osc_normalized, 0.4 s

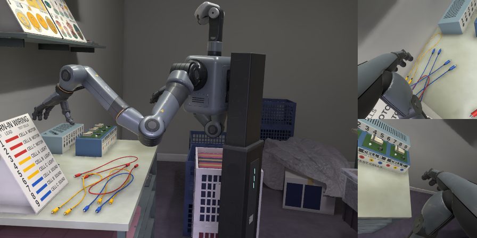R 435 -209 1054, 0 0 -100, 100 0 0, 96, tips 17 -37 106, 32 130 107, 6 131 107, -20 131 104. L 460 524 1043, 0 0 -100, -100 0 0, 96, tips 17 36 106, 32 -129 107, 6 -130 108, -21 -131 104. Base. Camera -674 1522 1307, 50 -85 -16, -86 -51 4

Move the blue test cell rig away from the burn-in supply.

[0.346, 0.146, -0.060, 0.003, -0.001, 0.149, -1.00, 0.000, 0.000, 0.000, 0.000, 0.000, 0.000, 0.000, 0.000, 0.000, 0.000, 0.000, 0.000, 0.156, -0.335, -0.030, -0.001, -0.001, 0.131, -1.00, 0.000, 0.000, 0.000, 0.000, 0.000, 0.000, 0.000, 0.000, 0.000, 0.000, 0.000, 0.000, 0.000, 0.000, 0.000]
